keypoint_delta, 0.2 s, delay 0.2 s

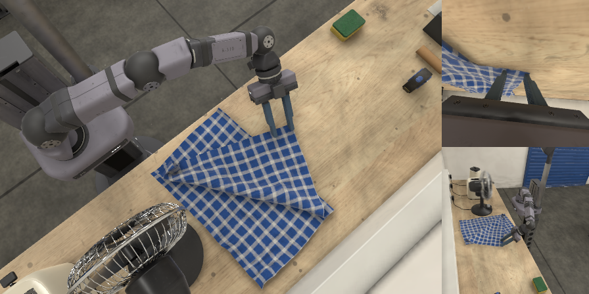R 182 907 296, 29 71 -64, 91 0 41, 44. Camera 926, 0 97 26, 100 0 0

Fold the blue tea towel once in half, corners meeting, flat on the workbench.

R500503500509500504491500496
